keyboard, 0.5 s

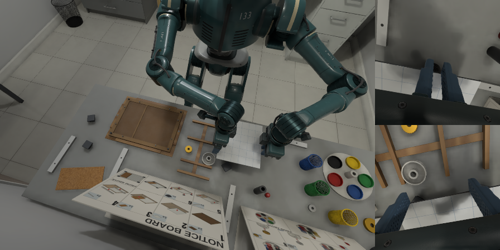R 125 659 270, -3 100 1, 24 -1 97, 91. L 305 657 226, 4 100 0, -24 0 -97, 14. Base. Camera 775, 1 89 45, 100 -1 0

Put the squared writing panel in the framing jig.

R> a8 r1 w2 x1 L> a8 r1 w2 x1 B 0 1 0.0
